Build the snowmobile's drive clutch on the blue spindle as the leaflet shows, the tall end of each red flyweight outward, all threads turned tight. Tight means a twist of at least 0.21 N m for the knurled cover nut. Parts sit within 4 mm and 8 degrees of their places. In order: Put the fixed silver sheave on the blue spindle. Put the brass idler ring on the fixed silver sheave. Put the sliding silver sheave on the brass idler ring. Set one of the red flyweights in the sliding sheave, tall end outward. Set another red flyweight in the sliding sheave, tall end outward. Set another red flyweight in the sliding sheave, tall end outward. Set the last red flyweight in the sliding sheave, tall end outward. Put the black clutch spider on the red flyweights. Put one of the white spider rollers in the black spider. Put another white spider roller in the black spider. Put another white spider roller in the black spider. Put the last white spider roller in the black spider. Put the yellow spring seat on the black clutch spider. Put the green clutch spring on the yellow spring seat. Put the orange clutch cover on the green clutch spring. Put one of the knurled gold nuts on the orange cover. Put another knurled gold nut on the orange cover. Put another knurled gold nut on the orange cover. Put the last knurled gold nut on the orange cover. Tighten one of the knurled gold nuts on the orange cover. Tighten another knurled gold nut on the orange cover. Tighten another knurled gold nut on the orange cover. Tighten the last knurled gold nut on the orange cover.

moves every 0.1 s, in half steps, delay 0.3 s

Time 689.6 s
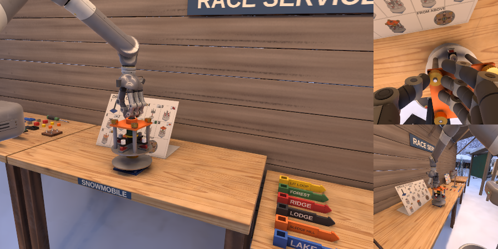C515 R443564519500600500568500427018t500478677i530518678m500519678r470517678e374444469

R498508499498616499500m500495498
R500508500498614499500t500505498m500494498
R498508499500616500500t500506498
R501508498500616500500
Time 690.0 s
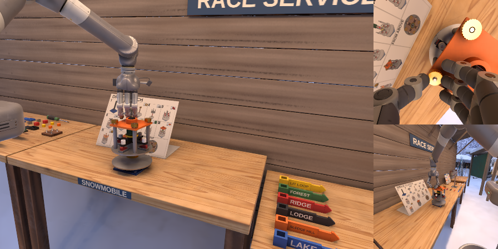C515 R442564519500600500488500401018t500477676i530518678m500519678r470518678e365452475

R504508495500616500500t500507498
R502508494498616499500
R499500497499584502500t500508498e472556524
R498488499499538502500t500505499i500499500m500496499r500499500e479542516
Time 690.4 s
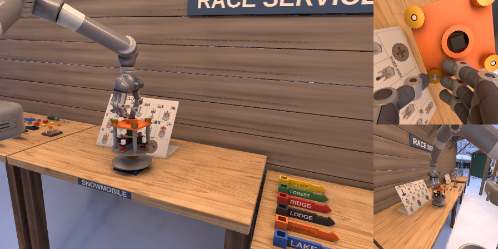C515 R442564520500600500416500445018t500477676i530518678m500518678r470518678e357462480

R501476498500504500500t500505498i500498499m500497499r500498499e490510503
R501462498500484500500t500503499e503478491
R505462498500454500500t500498501i500501500m500502501r500501500e515456482
R508474496500420500500r500501501e525446477
